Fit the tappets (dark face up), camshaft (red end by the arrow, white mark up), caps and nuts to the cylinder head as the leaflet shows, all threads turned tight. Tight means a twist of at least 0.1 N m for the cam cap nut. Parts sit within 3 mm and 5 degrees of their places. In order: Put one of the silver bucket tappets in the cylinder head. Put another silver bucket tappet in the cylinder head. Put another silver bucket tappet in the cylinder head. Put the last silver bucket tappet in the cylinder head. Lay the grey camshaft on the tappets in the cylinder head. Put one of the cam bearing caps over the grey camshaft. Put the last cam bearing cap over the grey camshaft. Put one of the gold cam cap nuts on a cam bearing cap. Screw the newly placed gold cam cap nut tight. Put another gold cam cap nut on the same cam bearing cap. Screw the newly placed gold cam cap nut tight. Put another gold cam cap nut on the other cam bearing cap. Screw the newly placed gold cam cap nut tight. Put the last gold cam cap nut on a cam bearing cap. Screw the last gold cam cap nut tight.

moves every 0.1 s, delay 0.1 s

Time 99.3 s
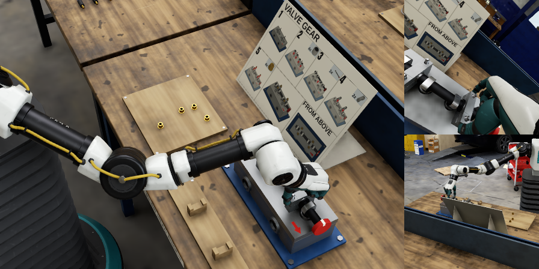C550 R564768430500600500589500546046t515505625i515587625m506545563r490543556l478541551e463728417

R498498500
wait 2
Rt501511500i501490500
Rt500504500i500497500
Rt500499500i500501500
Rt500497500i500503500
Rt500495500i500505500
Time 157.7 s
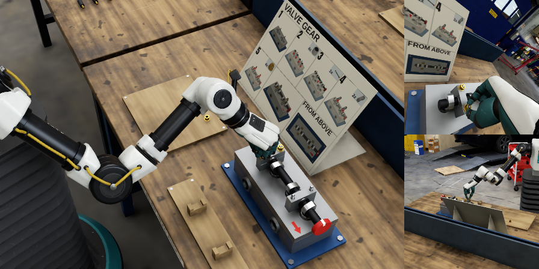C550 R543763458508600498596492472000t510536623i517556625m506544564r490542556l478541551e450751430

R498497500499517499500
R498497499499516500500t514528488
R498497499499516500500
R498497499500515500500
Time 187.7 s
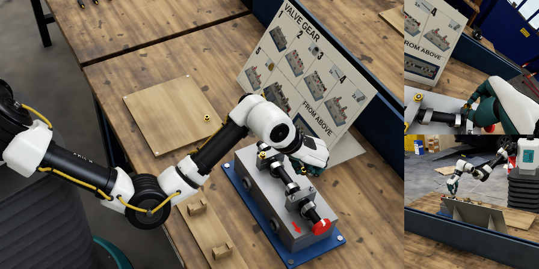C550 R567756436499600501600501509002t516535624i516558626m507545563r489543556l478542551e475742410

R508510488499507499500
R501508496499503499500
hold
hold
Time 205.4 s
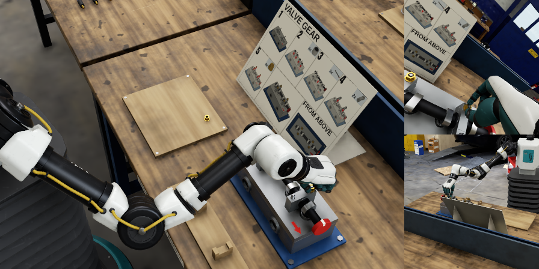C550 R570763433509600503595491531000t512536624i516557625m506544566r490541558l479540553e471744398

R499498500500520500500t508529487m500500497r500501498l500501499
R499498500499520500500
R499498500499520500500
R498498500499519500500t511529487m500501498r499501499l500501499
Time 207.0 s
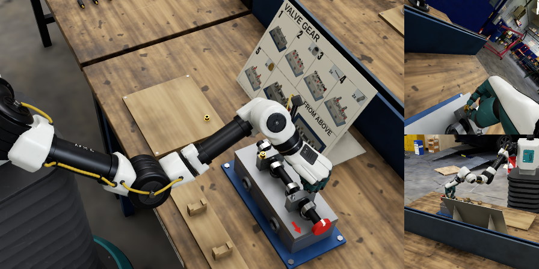C550 R570763432507600494586491449000t511536624i516555625m507545562r490543556l478542551e472745424

R499497503i505477488
Rt512528487
R501499503500500500500t502525488i504479488 B500500500
Ri503484492
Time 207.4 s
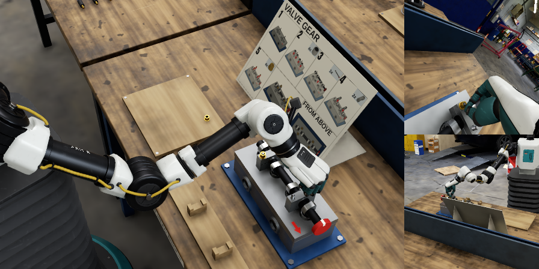C550 R568763431508600494585491449000t517540623i518546621m507545562r490543556l478542551e472745423

Rt501519492i502488495m500500501
Rt503519492i502488494
Rt505521491i502487493r500500501l500500501
Rt506522490i503486492
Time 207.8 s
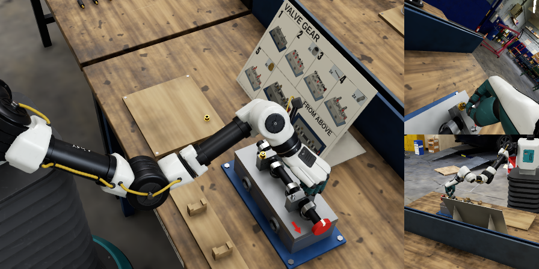C550 R569763430507600494585490448000t511541623i519545621m506545563r490543556l478542551e472745423

R500499501500500500500t506523490i503485492
Rt507523489r500500499l501500500
Rt507523488i504485491l501500499
Rr500501499
Ri505486491
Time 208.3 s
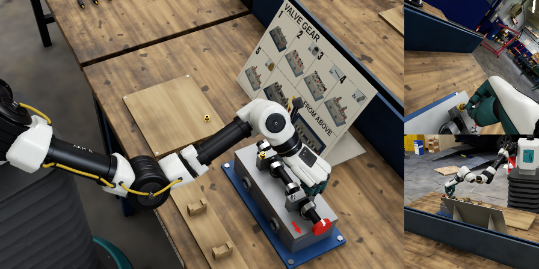C550 R569762430507600493585490448000t508544621i518543621m507545563r490542556l478542551e472745423

R498498501500500500500t508515492i505489493
R498497501t507511494
hold
Rt506510494i505491495
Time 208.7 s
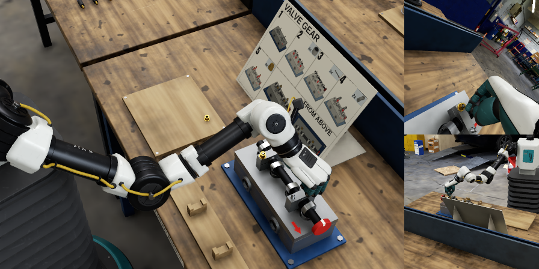C550 R569763430507600493585490447000t509551617i519541619m507545563r490543556l478542551e472745423

hold
Rt505508495i504493496
Rt503496500i503506503m500499504r500498503l500500502
Rt500482504i501522507m500500507r500498507l501497505
Rt499478504i501528508m500499510r500498506l501498507
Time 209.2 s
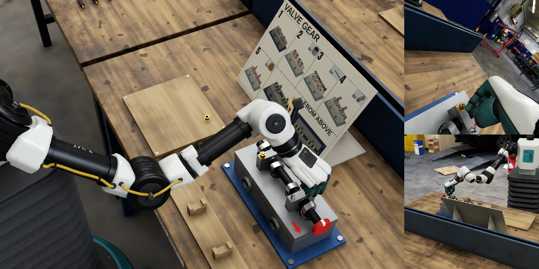C550 R569762430507600493585490448000t508546617i520545621m507544567r490541559l478541553e472745423

Rt500481504i500527507
Rt503489503i499512502r500500502l500500504
Rt505496502i499502500r500500502l500500502
Rt504499502i498497499r500500502
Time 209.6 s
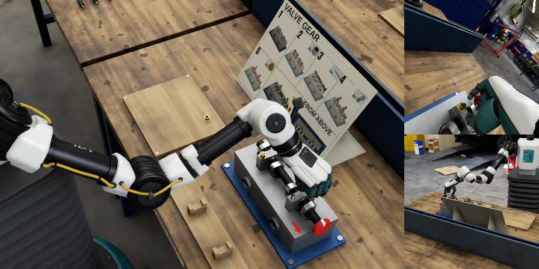C550 R569762430507600493585490448015t511526622i519570627m507544574r490541564l479539559e472745423

Rr500500502
Rt502501501i498498499
hold
Ri498499500
hold
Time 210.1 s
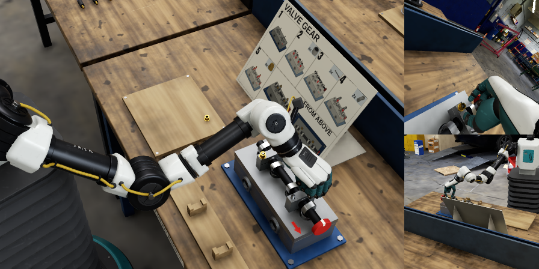C550 R569762430507600493585490448013t514527624i516566626m507544574r490541565l479539559e472745423

R499498501500499500500t501502501i499497500
R500500506502492500500t501503501i499497499
R502501512502484499500t501500500i500495499
R501501511502479499500t501502500i500499499
R500500507501479499500
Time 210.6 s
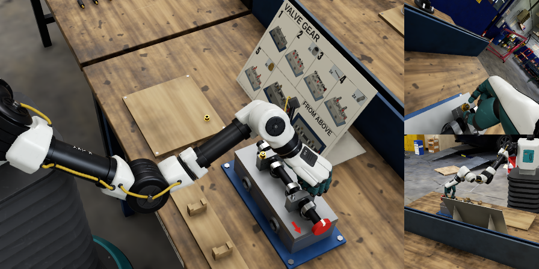C550 R570763433508600496592491463009t515529624i516562625m507544574r490541565l479539559e471746420

R499499503501479500500
R499499502501479500500
R499499502501479500500
R499499502500479499500
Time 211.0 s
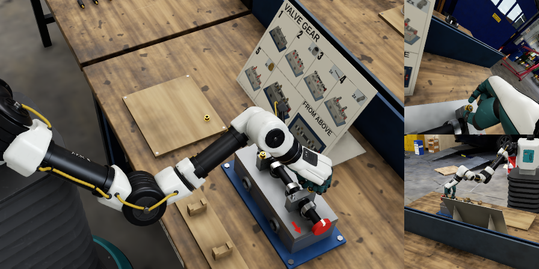C550 R570763435509600500599491489008t515530624i516563625m507544574r490541565l479539559e471747412

R499499502500479499500
R499500502501479500500t499501500
R500500501501479500500
R500501501501479500500
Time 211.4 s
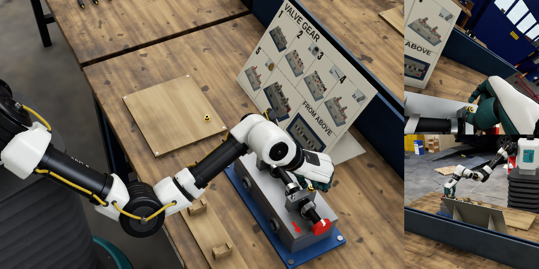C550 R570763436509600503598491517009t516529625i516563625m507544574r490541565l479539559e471745405

R500501501500479499500
R500501501501481500500
R500501501501488500500t498503499
hold
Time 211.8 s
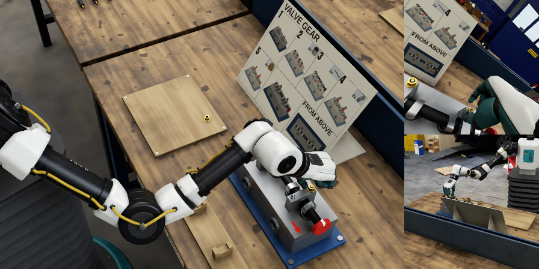C550 R570763436508600505591490540009t516530625i516563625m507544574r490541565l479539559e472742400

R500501500500499499500
R500501500
Rt498503499
Rt498501500i500497501
Rt499500500
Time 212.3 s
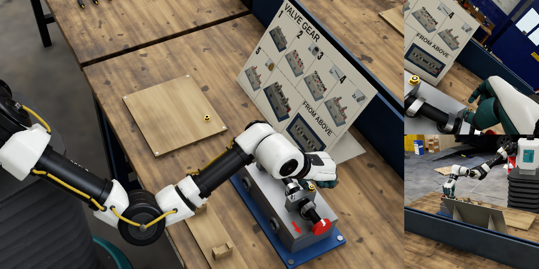C550 R570763436509599506591490541009t516530624i516563625m507544574r490541565l479539559e472743399

Ri500496500
Ri500493500
Rt499500500i501494500
Ri501494500
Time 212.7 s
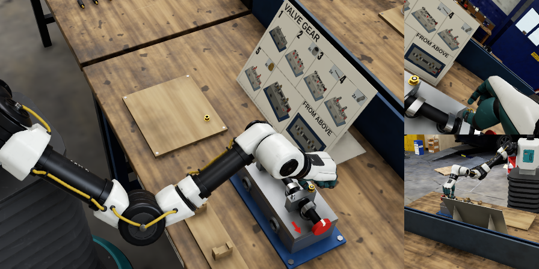C550 R570763436509599506591490541006t516529624i516557626m507544574r490541565l479539559e472742399

Rt499503499i501496498
Rt500512497i502489495m500500499r500500499l500500499
Rt501522493i503481490m500500497r500500497l500500497
Rt502529489i504477487l501500497
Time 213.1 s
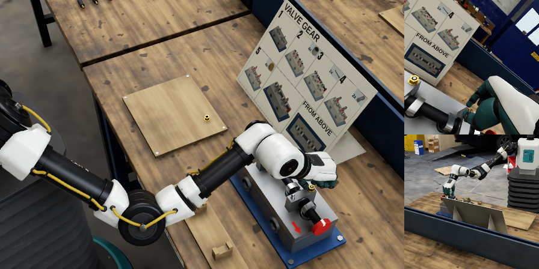C550 R570763436509599506591490541002t516530624i517550624m507544574r490541565l479539559e472743399

Ri503482490m500500497r500500497
Rm500500497r500500497l501501498
R500499500500501500500t498497501i498508504m500500504r500500504l500500503
R500499500500507500500t499506499i499503501m500500504r500500504
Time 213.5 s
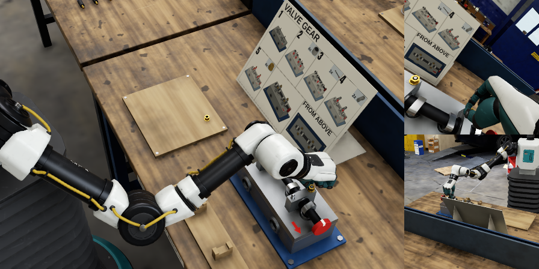C550 R570764436508599506591490541000t517536623i518543622m507544570r490541562l479540556e472743399

R500499500500515500500t500516495i501494497m500500501r500500501l500500501
R500500500500520500500t501526489i504481488m500500497r500500497l500500497
R500500501500521500500t501527488i504482489l501500497
R500499500500521501500i504482489m500500497r500500497l501500498
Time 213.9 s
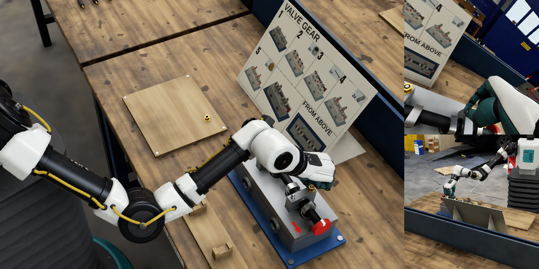C550 R570764436509599504597490520000t517538623i518545622m507544571r490540562l479540556e471745404

R500499500500521501500t498497501i498507504m500500504r500500504l500499503
R499499500499521500500t499505499i499503501m500500504r500500504
R499499500499520500500t501517494i502491495m500500501r500500501l500500501
R498499500500517500500t503527488i505478487m500500497r500500497l501500497
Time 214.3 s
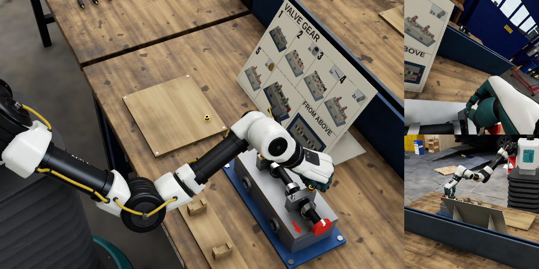C550 R571764436509600502599491494000t516538624i517549624m507543573r490540565l479539559e471747412

R499499500500510500500t503527488l501501497
Ri504478488m500500497r500500497l501501497
Rt500501500i500502501m500500504r500500504l500500503
R499498500t500502499m499500500r500501501l500500501
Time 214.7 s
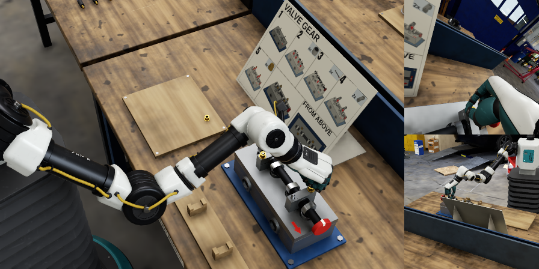C550 R571764436509600501598491485000t515539623i517549624m507543570r490540562l479540556e471747415

Rt500501500i500503501m500500499r500501500l499500500
Ri500500499l500501498
Ri500499500m500500498r500500498
Rt500503499
Ri500498500l500500499
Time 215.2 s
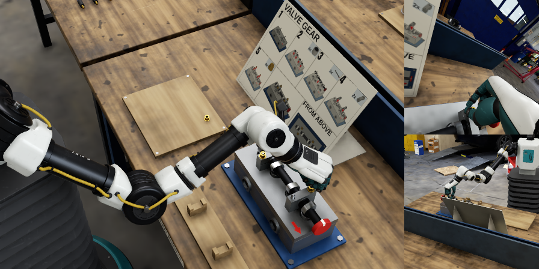C550 R571764436509600501598491485000t515538624i517551624m506543569r490541562l479540556e471747415

Rt500502500i500500499l501500500
Rt500497500i499506500m500500503r500500502l500500502
Rt499491501i498512501m500500505l500499504
Rt499490500i498513501m500500505l500499504
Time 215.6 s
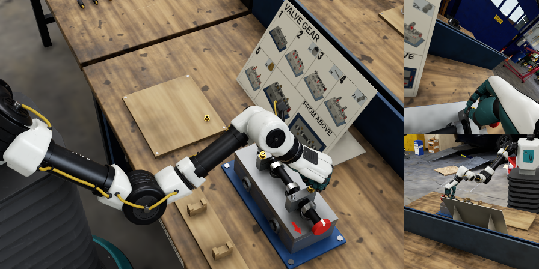C550 R571764436509600501598491485000t515536624i516556625m506543571r491541563l479540557e471747415

R498498500m500500502r499500502
Rm500500501
Rr500500502
hold
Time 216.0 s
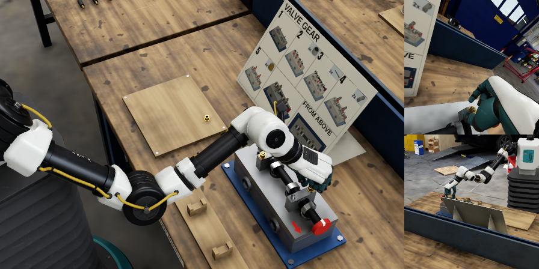C550 R571764436509600501598491485011t515528624i515565625m506543574r490541565l479539560e471747415

hold
R499498500500499500500t500501500i500499500
R498497499500492500500t501503500i501497499
R498497497500485500500t501508499i501492498m500500498r500500499l500500498
R497497496499480500500t500501500i500498500m500500499r500499500l500500499
R497497495499479500500t500505499i500494499m500500498r500500499l500500499
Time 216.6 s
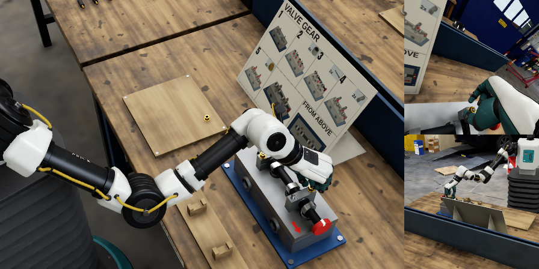C550 R570764436509600502600491497005t516532624i516560624m506543573r490541565l479539559e471747409

R498497495499479500500t498498501i499504501m500500501r500500501l500500501
R498497495500479499500t496498501
R498497494499479499500t494497501
R498497494499481499500t493497500
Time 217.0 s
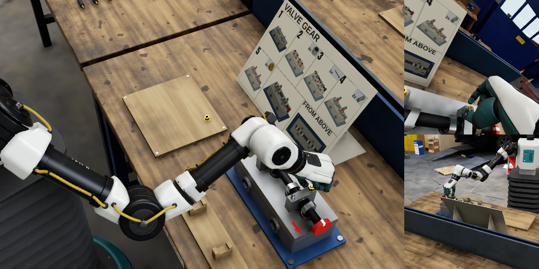C550 R570764435509600503596491525006t521532625i515562625m506544574r490541566l478539559e471744400

R499498494499487500500t490497500
Rt490504500i500496500
R499497495t491503500
Rt492504500
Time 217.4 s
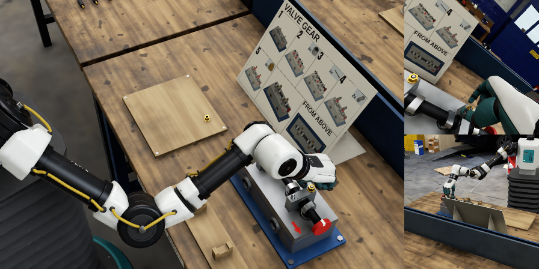C550 R570764435508600504592491539006t523533624i515562625m506544574r490541566l478539559e472743398

Rt492505499i501496500
Rt491505500i500496501
Rt491505500i500501500
Rt491506499
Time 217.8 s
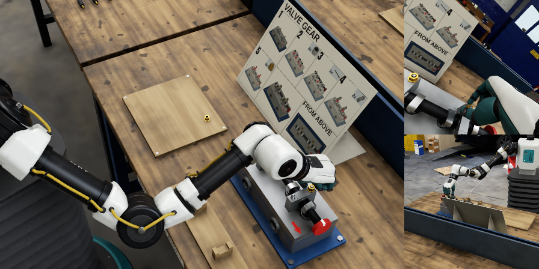C550 R569763434508600505592491539001t524535625i516558626m506544574r490541566l478539559e472742397

Rt490507499i500499499
R500498496499502499500t492511496i502488497m500500499r500500499
R501498496499508499500t493520492i504478493m500500497r500500497l501500498
R501498497499515500500t495530486i506470486
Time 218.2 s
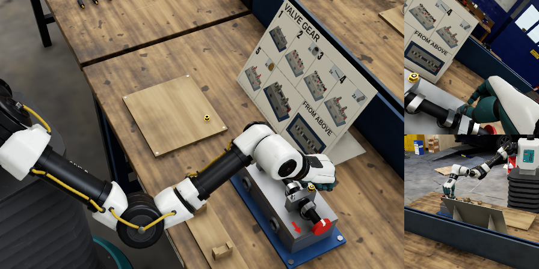C550 R570763434508600504592491537000t523539625i516558626m506544573r490541565l478539559e471743398

R499498497499520500500t496527486i504470484m500500497r500500497l501501497
R499498496499522500500t496524488i502475486m500500497r500500497
R498498494499521500500t495518490i504476487m500500497l500500498
R498497494499521500500t491494504i499501502m500500504r500500504l500499503
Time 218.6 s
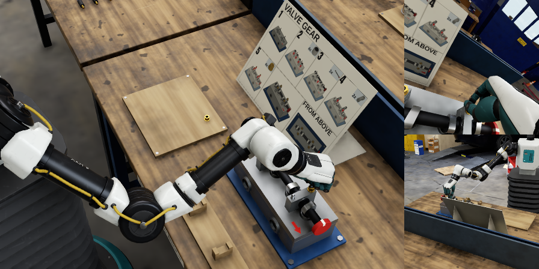C550 R570764435508600503598491517000t524549621i518550624m506544570r490541562l479540556e471745403

R498497494498520500500t492499501i500496499r500500504l500499503
R498498494498514500500t494511495i503484492m500500501r499500501l500500501
Rt496525487i506469484m500500497r499500497l500500497
Rt496521489l501500497
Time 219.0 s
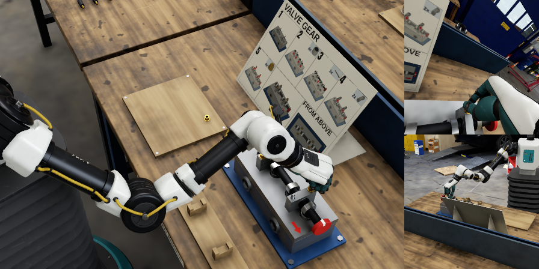C550 R571763434509600501599491494000t523551621i516553625m506544572r490540564l479539558e471747410

Ri506471485m500500497r500500497l501501497
Rm500500497r500500497l501501498
Rm500500497l500500498
R497497500500500500500m500500497r500501497l500500498
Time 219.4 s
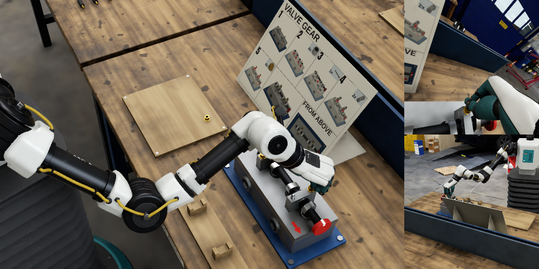C550 R571763434509600500599491493000t526555620i517552625m506544568r490540560l479540554e471747410

Rm500500497l500500498
R497497500m500500497r500501498l500501498
Rm500501498r500501498
Rm500501498l500501499
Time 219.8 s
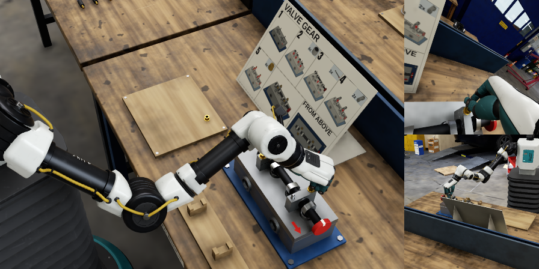C550 R571763434509600501599491493000t527555620i517551625m506544564r490541557l478540552e471747410

R498498500500500500500t492509494i504478489m500501498r500501498l500501498
Rt492501498i502486495m500501497r500501498
Rt491493502i500495499r500501498l500501498
Rt491491502i499499500m500501500r499501500l500501500
Rm500499503r500500502l501500502
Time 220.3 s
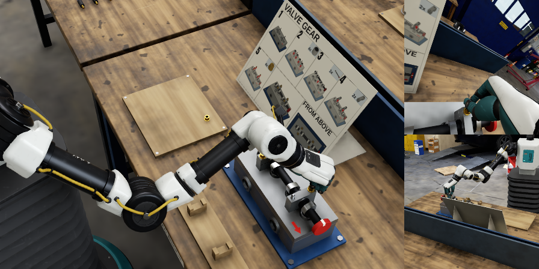C550 R571763434509600501599491494000t526551620i516551626m506545561r490542555l478542550e471747410

Ri499498499m500499505r500499504l501499504
R499498500500500500500m500499505r500499504
Rt493496500i499498499l501499503
Rt494496500i498499499m500500502r500500502
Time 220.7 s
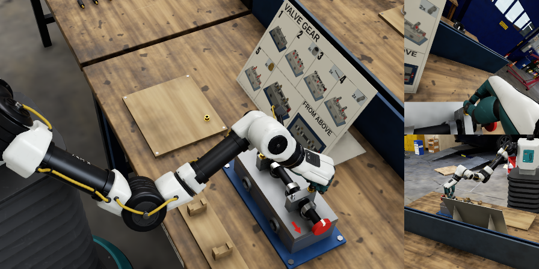C550 R571763434509600501599491494000t523546621i516552626m506544566r490542559l478541553e471746411

Ri498499500
Ri498500500
Rt496496501i498500500m500499501
Rt495490502i497505501m500499503r500500502l500500502
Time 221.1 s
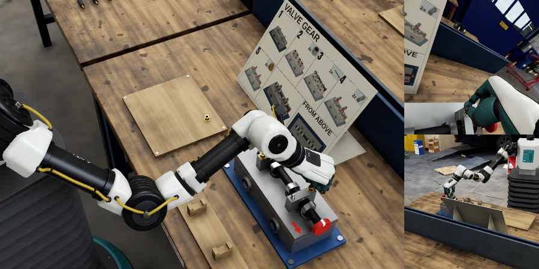C550 R571763434509600501599491494000t523545620i516554626m506544567r490542560l479540555e471746411

Rt495483502i496514502m500500505r500498504
Rt495481502i496514502m500500506
Rt494483503r500499503l500500502
Rt494488503i499503499r500500502
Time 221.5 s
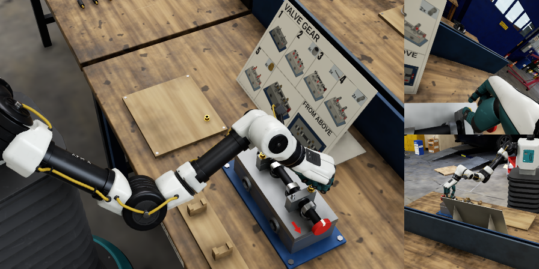C550 R571763434509600501599491494013t518527622i514568629m506543574r490540564l479540557e471746410

Rt496496502i499500499
Rt499502501r500500501l500499501
Ri499500499
Rt501504500
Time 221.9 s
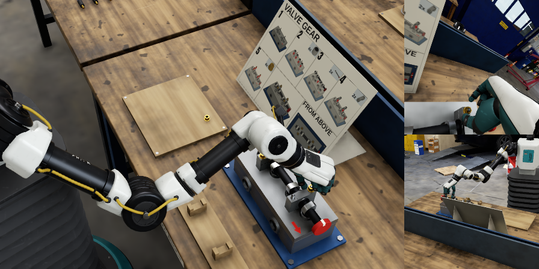C550 R571763434509600501599491494015t515525624i514567627m506544574r490540566l478540559e471746410

Rl501500501
Rt500502500
R498498500
Rt499502501
hold
Rt499500500i500494500
R497498499499495500500t500504500i499498500
R496499498499489500500t500505500
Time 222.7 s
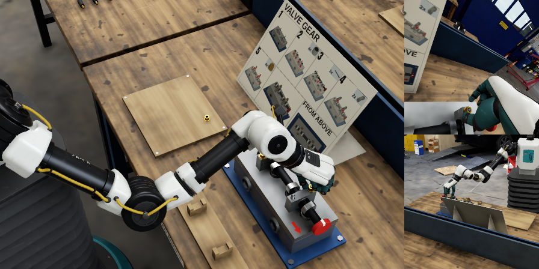C550 R571763434509600501599491494012t515527625i515565627m506544574r490540566l479540559e471746410

R496499498499484500500t500505500
R496498499500482500500t500504499
R497499499500481500500
R497499499500481500500t499502499
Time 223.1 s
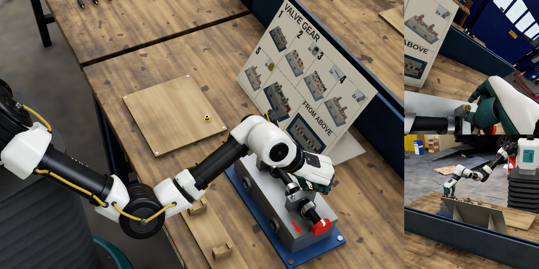C550 R570763433509600501599491515008t516532624i515565627m506544574r490540566l479540559e471745403

R497499499500482500500
R497499499500484500500
R498498499500490500500t499499500
R498498500500495500500
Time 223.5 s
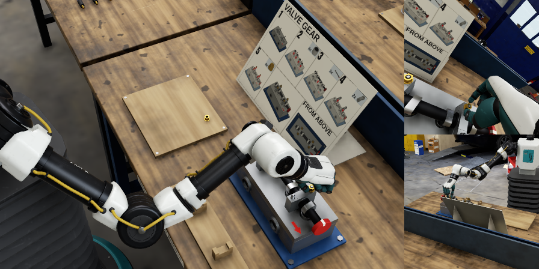C550 R569763433508600503593491537006t515533624i515565627m506544574r490540566l479540559e471743397

Rt499497501
hold
Rt499497501
Rt500504500i500490499
hold
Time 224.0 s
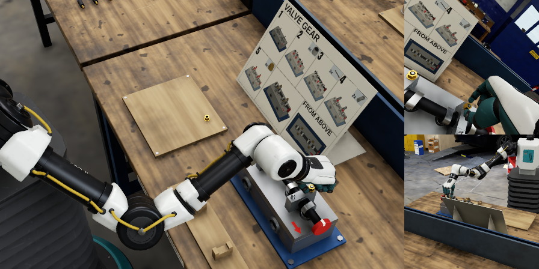C550 R569763433508600503592491539007t514532624i515565627m506544574r490540566l479540559e471742397

Ri500490499
Rt501500500i500494499
Rt501510497i502484495m500500499r500500499l500500499
Rt502521492i504474489m500500497r500500497l500500497
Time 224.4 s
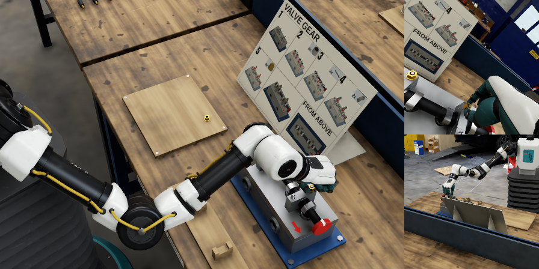C550 R570763433508600503592491539002t515534624i515559627m506544574r490540566l479540559e471742397

Rt503529487i506466483
Rt503529487m500500497r500500497
R497498501500503500500i504467482m500500497r500500497l500500498
R497498501500511500500i505467483m500500497l501501498
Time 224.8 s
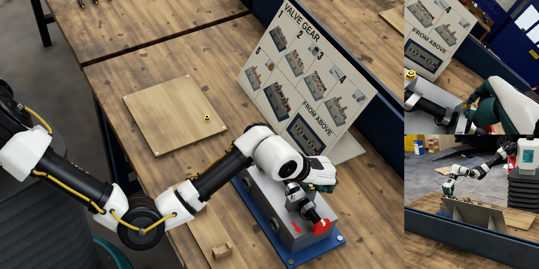C550 R570763433508600503592491538000t516536624i517557627m506544571r490540563l479540556e471743397

R497498501500517500500m500500497r500500497l501501498
R498498501500520500500m500500497r500500497l500501498
R498498500500521500500
R498498500500521500500m500500497r500501498l500500498
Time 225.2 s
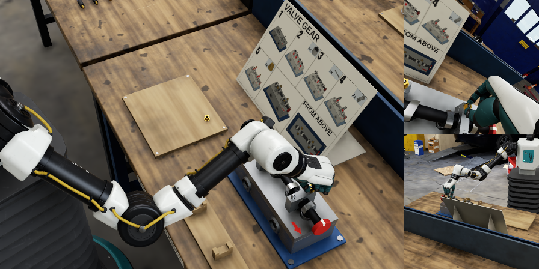C550 R570764433508600502598491518000t513536624i516557627m507544567r491540559l479541554e470746403

R498498500499521500500
R498498500499520500500t507527488m500500497r499501498l500501498
R498498500499519500500
R498498499499518500500t510527488m500501498r499501499
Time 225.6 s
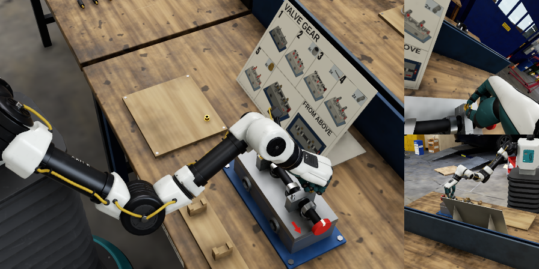C550 R570764434509600499599491491000t510537623i517557627m507544564r490541557l478541552e470747411

R498498499500518500500
R497498499500518500500
R497498499499517500500t513527488r500502499
R497498498499516500500
